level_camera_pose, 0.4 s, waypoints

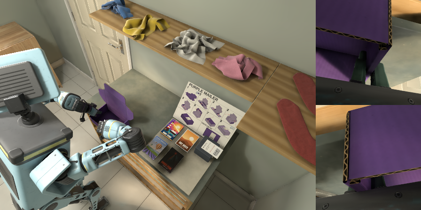R -251 1151 674, 34 85 39, -77 1 64, 9. L -427 1126 821, 35 85 40, -77 1 64, 9. Base. Camera 2015, 0 79 62, 100 -1 0
R437788418534585539423501564009 L393782455535585540423501564009 B500500500

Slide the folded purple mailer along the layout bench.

R437788419534585540423501564000 L394786455535585540424501564009
